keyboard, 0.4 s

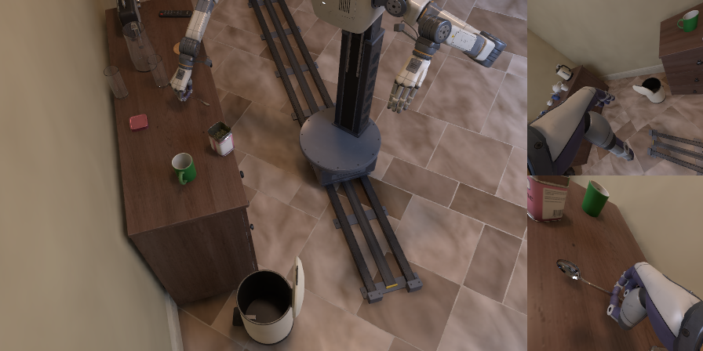R -436 1453 1398, -2 100 -4, -49 -5 -87, 0, tips 18 36 106, 20 48 106, 7 45 63, -10 43 56, -22 41 51. L 360 1113 1041, 0 100 0, 62 0 79, 96, tips 15 12 123, 21 -106 124, 4 -106 125, -13 -107 122, -28 -104 102. Base. Camera 2323, -6 83 56, 100 7 0

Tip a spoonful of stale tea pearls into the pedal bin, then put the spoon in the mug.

R> w1 B 61 80 -11.2
